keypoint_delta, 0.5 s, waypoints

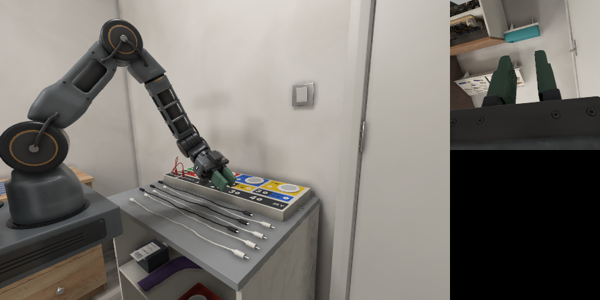R -1 207 587, 63 54 -56, 69 -7 72, 26. Base. Camera 1140, -1 18 98, 100 3 0

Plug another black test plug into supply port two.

R500607493508490498505495501 B500500500
